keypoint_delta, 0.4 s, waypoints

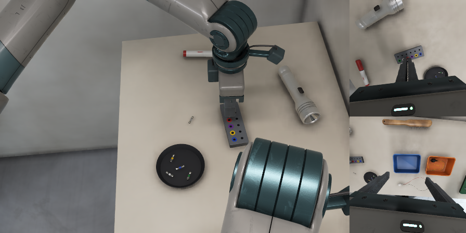R 56 589 141, 0 100 0, -3 0 -100, 128. L 47 772 520, 0 100 0, -3 0 -100, 4. Camera 1681, -8 83 55, 99 10 0

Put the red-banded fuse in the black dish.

R500500500500500500500500500 L418489435501500505500500496
